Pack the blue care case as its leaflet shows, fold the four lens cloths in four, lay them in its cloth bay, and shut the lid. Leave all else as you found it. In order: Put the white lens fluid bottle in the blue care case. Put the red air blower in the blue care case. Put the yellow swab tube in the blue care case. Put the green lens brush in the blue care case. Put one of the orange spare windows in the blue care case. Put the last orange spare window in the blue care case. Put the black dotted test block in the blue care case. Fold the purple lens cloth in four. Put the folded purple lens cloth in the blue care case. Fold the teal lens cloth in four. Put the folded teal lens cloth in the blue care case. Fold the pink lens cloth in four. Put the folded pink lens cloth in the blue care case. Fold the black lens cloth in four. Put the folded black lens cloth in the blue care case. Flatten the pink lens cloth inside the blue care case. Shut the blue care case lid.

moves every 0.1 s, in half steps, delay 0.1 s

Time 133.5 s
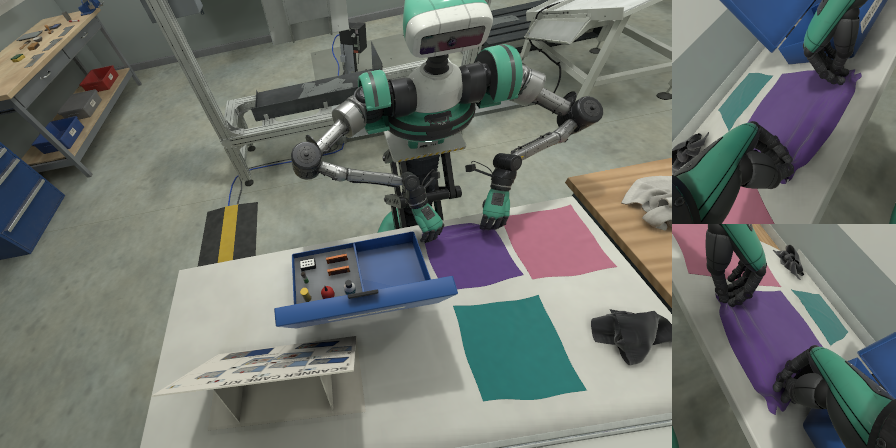C552 R552727406499600500557501418000t515566615i523548622m505540621r487547622l472549610e455657436 L598728411500600500536500593000t517457624i520444625m507452626r488453622l472451609e680676477

Ri497491496
Ri497490495
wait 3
Rm500498499
hold
hold
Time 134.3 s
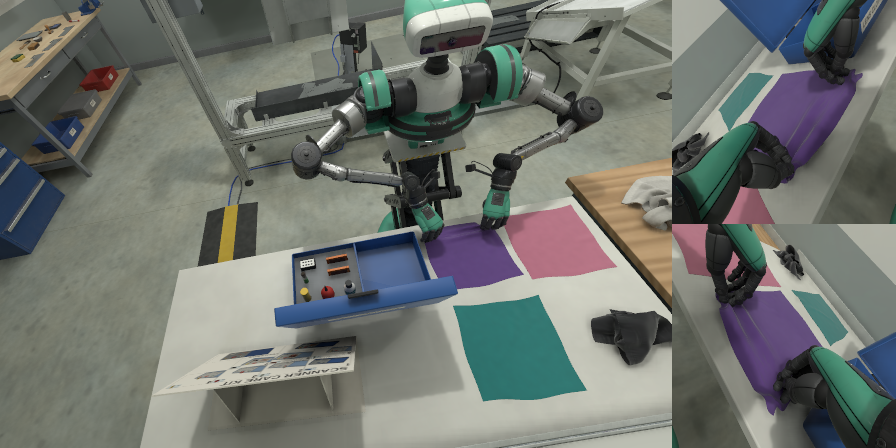C552 R552727406499600500557501418000t514566615i522549622m505539621r487547622l472549610e455657436 L598728412500600500536500593000t517457624i520444625m507452626r488453622l472451609e680676477

hold
Rt505509494
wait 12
R500494497 L502498499
R500486497 L500490497
R502482496 L502484496
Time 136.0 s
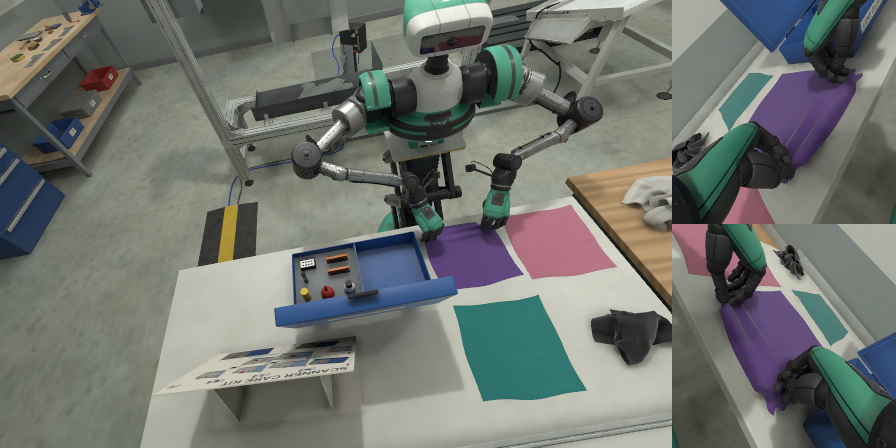C552 R552726406499600500557501418000t513566615i522548622m505539621r487547622l472549610e455656436 L598727411500600501536499593000t517457624i520444625m507452626r488453622l472451609e680675477

R502482496 L499480496
R500482494 L500480497
R499480496t504499500i498496499m500505502r500504500l500504500 L500482497
R500480497t503493503i499500499m499507502 L502482496
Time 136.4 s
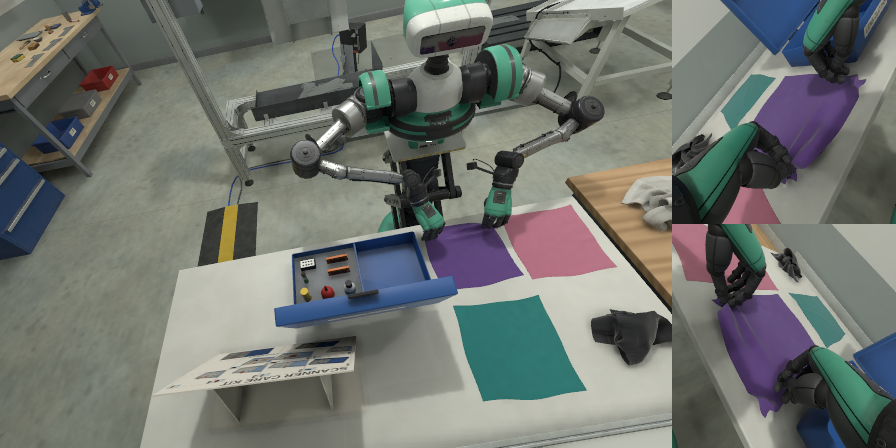C552 R552723405499600500557501418000t513566615i522548622m505539621r487547622l472549610e455654436 L598724411500600501536499593000t517457624i520444625m507452626r488453622l472451609e681674476

R502482496t501487507i500502500m499508503 L500482494
R500490497t500483509i501504500m498509504 L500488497498500501500
Rt499480510i501506501m498510504
Ri501505500
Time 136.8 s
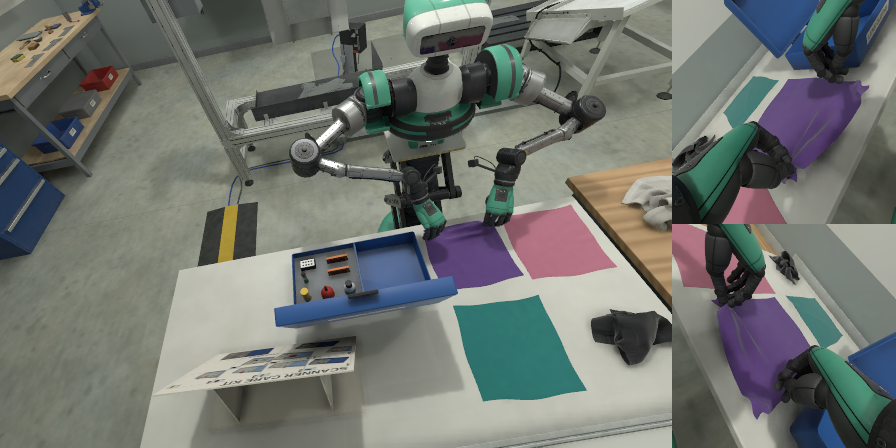C552 R552720405499600500557501418000t514565616i522551622m504541620r487551622l472553610e455654436 L598721410500600500536500593000t517457624i520444625m507452626r488453622l472451609e681674476

Rt499478509i501506501m498509504
Rt499479507i502505501m498508503
Rt498482506
Rt498483506
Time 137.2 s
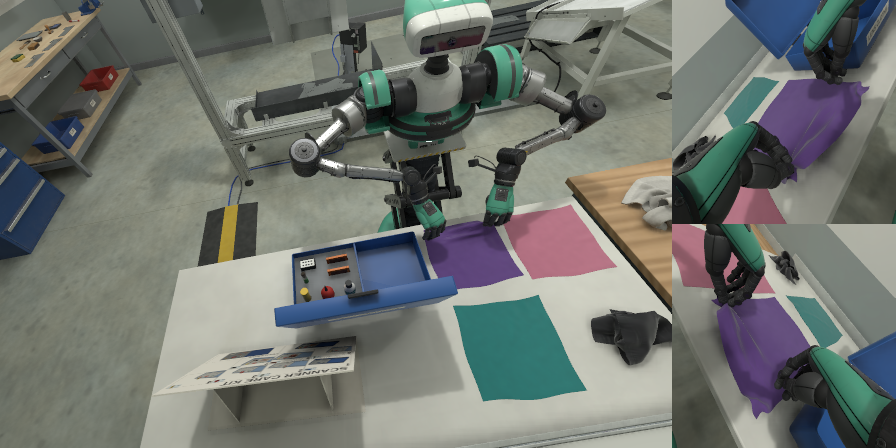C552 R552720405499600500557501418000t514561619i523552621m503545622r487551622l472553610e455654436 L598721410499600500536500593000t517457624i520444625m507452626r488453622l472451609e681674476

Rt497485506
R501500502t497485506i502505502
hold
hold
hold
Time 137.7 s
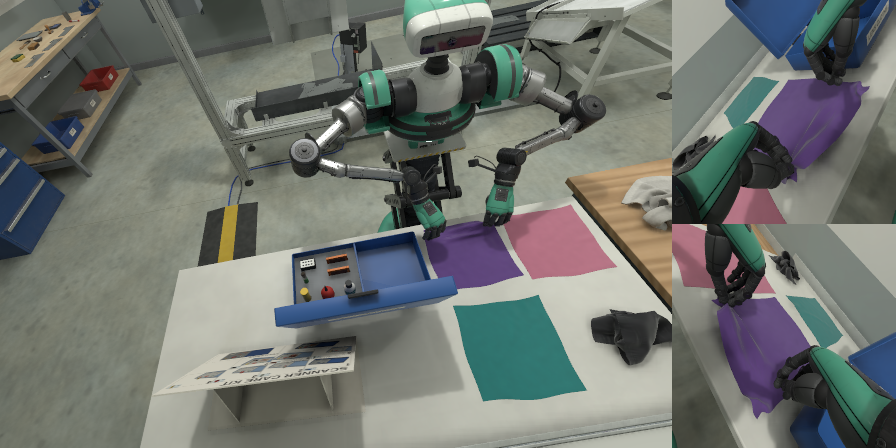C552 R552720405499600500557501418000t514558620i525553622m503546621r487551622l472553610e455654436 L598721410500600500535500593000t517457624i520444625m507452626r488453622l472451609e681674476

Rt495486505i502505502m499503501
Rt493476506i502515504m499500496r501496497l501499499
Rt493457506i501533505m501493480r503486483l505491493
Rt493443501i495544500m502495464r504484462l510483475
Rt492445497i493536496m500502460r502494454l507486459
Rt501466495i493520496m499504477r500504466l501497461
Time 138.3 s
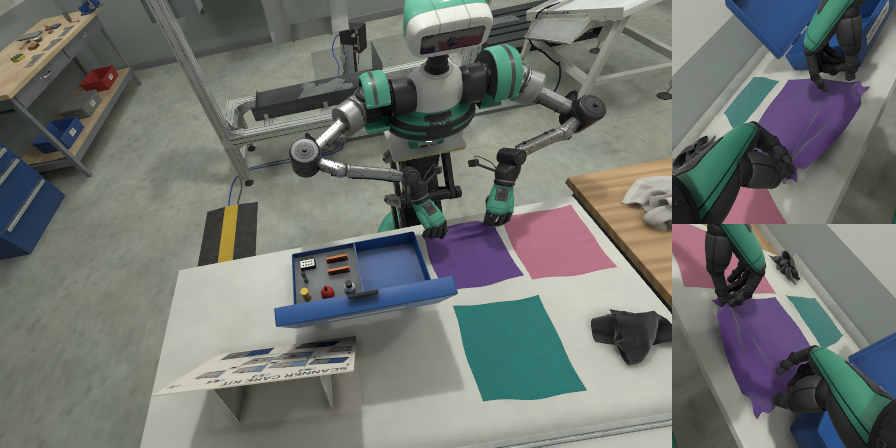C552 R552720405499600500557501418039t509512627i524594626m505538590r491534591l480538592e455654436 L598721410500600500535500593000t517457624i520444625m507452626r488453622l472451609e681674476

Rt503483496m500503493l499503478
Ri497501500m500501497r499502496l500502494
Rt502498499i498500500m501501498r499500499l500500499
Rt503500501i498500500r499500499l500500499
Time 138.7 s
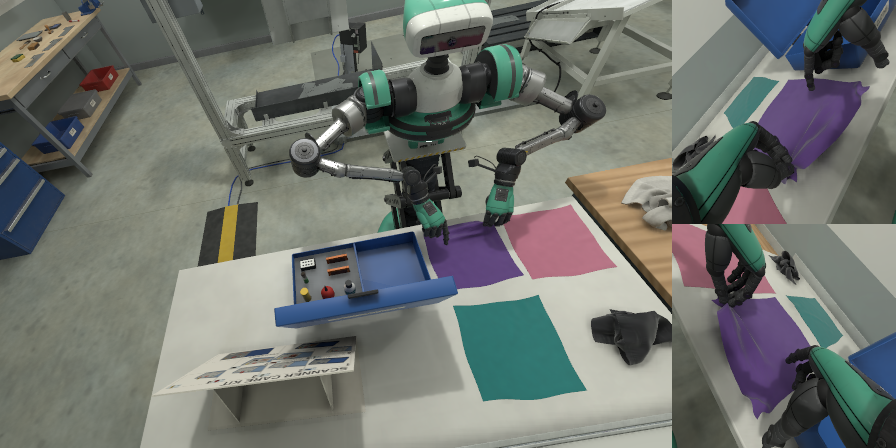C552 R552720405499600500557501418072t511487622i518606623m505543575r490540567l480538562e455654436 L598721410500600500535500593000t517457624i520444625m507452626r488453622l472451609e681674476

hold
hold
Rt501500500l500501499
Rt501500500i499499500
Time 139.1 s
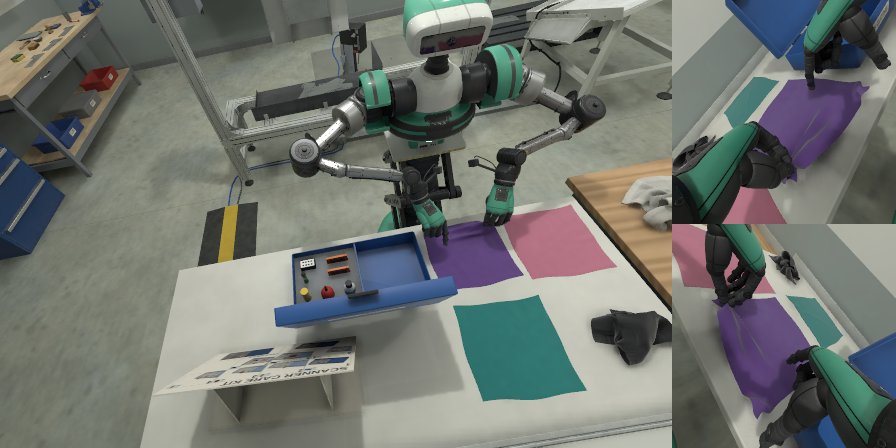C552 R552720405499600500557501418072t515487623i516605623m506544574r490540566l479539560e455654436 L598721410500600500535500593000t517457624i520444625m507452626r488453622l472451609e681674476

hold
Rt501500500
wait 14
R500500500499500498500t500509502i500491502
R501500502t500514502i500484502
R503500503t500516501i500483501
R504500505t500512500i500487500
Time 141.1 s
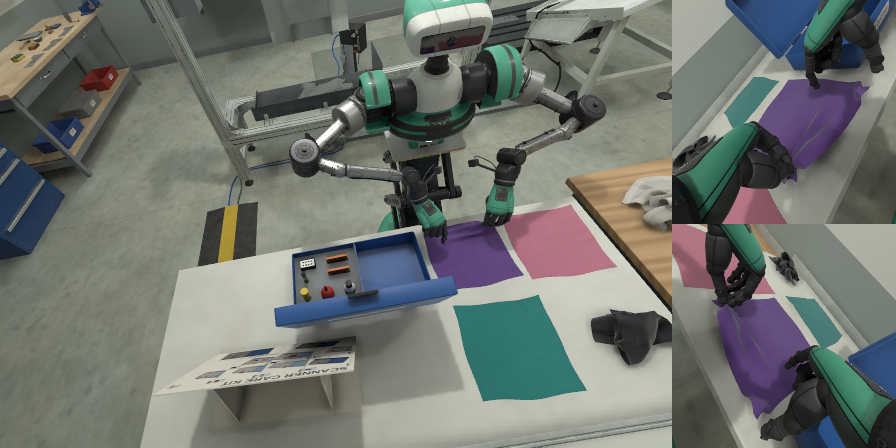C552 R552720405500600500557500418051t515501625i516590625m506544574r490540566l479539560e455654436 L598721410500600500535500593000t517457624i520444625m507452626r488453622l472451609e681674476

R505502503t499510500i499487500
R505502503t499512500i499487500
R503502503t500513500i500495500
R503502503i500495500
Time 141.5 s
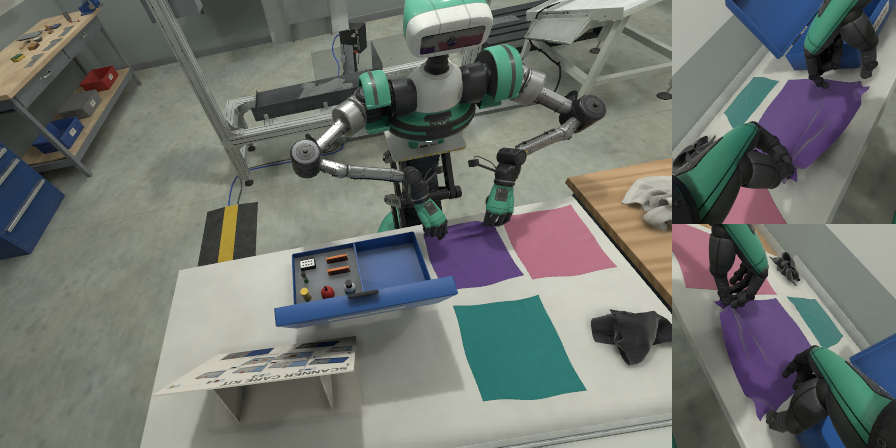C552 R553720406500600500557500418030t515515625i515576625m506544574r490540566l479539560e455654435 L598721410500600500535500593000t517457624i520444625m507452626r488453622l472451609e681674476

R504504505i501491499m500500499r501501499l500500499
R504506505t500498500i500498500m501500500r501500500
R503506503t500502500i500497500
R503506503t500501500i499502501m500500501
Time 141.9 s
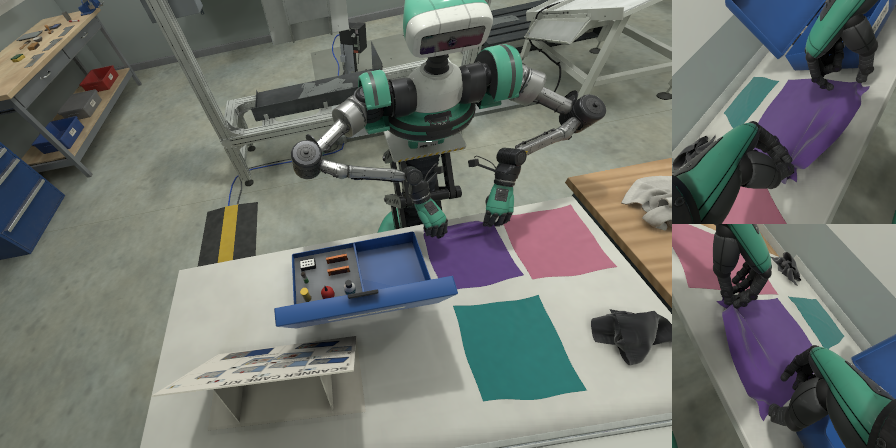C552 R554722406500600500557500418024t515518625i515572625m507544574r490540566l479539559e456655435 L598721410500600500535500593000t517457624i520444625m507452626r488453622l472451609e681674476

R501508502
R501508502
R500508500
R500508500
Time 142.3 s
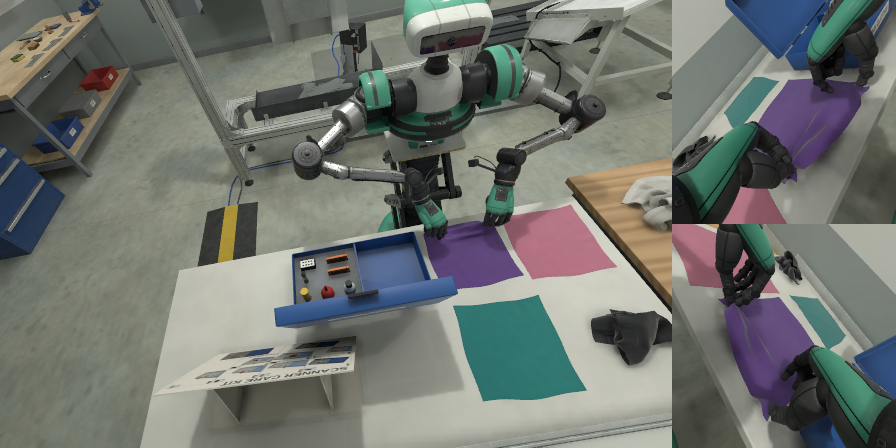C552 R554723407500600500557500418023t515520625i515573626m506543574r491540566l479539559e456656435 L598721410500600500535500593000t517457624i520444625m507452626r488453622l472451609e681674476

R500508500
R500508500
R500508500
R499508498
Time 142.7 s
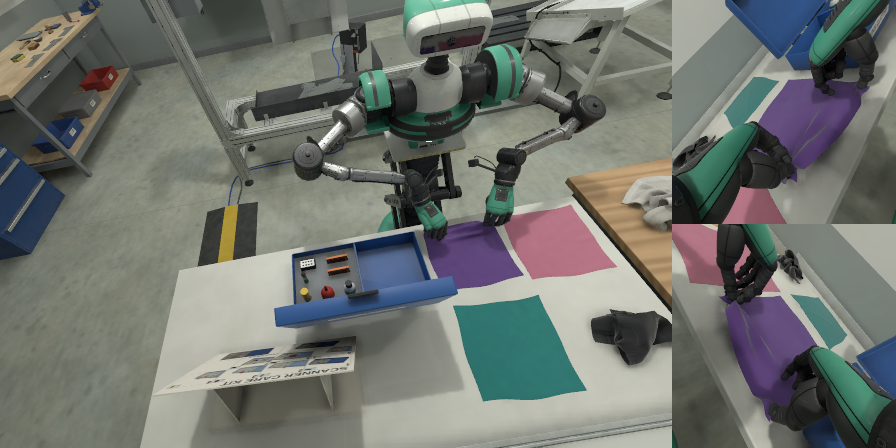C552 R554725407500600500557500418023t515520625i515573626m506543574r491540566l479539559e457657435 L598721410500600500535500593000t517457624i520444625m507452626r488453622l472451609e681674476

R500508500
R500508500
R500506500
R498504501
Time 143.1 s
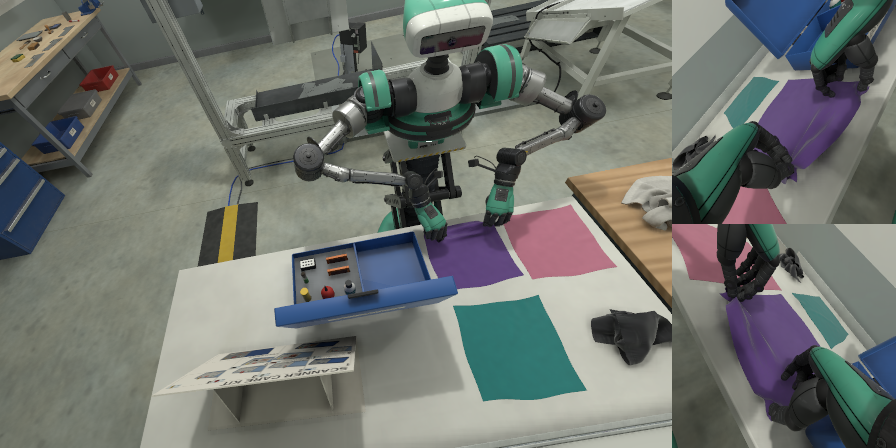C552 R554726406500600500557500418023t515520625i515573626m506543574r491540566l479539559e457657435 L598721410500600500535500593000t517457624i520444625m507452626r488453622l472451609e681674476

R498504501
R498506501
Ri500500499
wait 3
Rt500503500i500498500
Rt500505500i500496500
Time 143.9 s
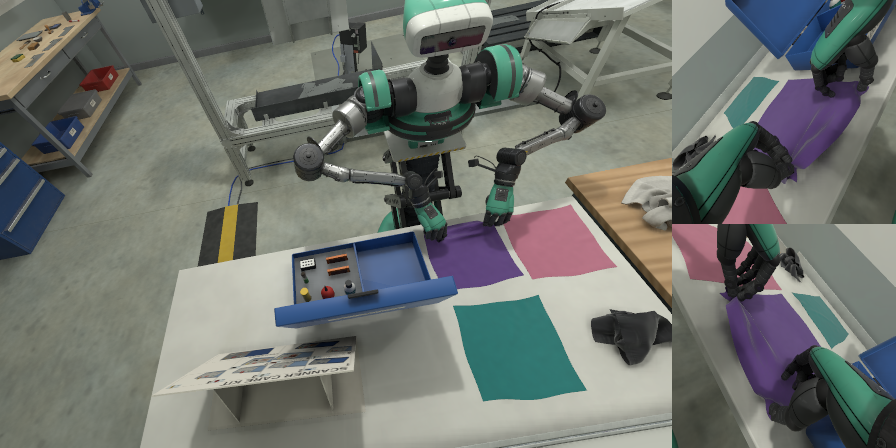C552 R554726406500600500557500418023t515521624i515573625m506543574r491540566l479539559e457657435 L598721410500600500535500593000t517457624i520444625m507452626r488453622l472451609e681674476

hold
Rt500505500i500497500
Rt500505500i500497501
Rt500505500i500497501
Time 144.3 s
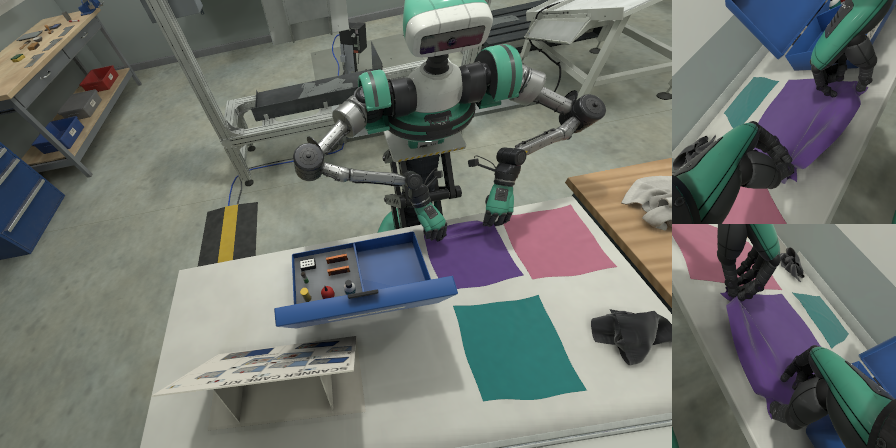C552 R554726407500600500557500418018t515523625i515569625m506543574r491540566l479539559e457657435 L598721410500600500536500593000t517457624i520444625m507452626r488453622l472451609e681674476

Rt500506500i500495500
Rt500505500i500494500
Rt500505500i500493500
Rt500505500i500493500
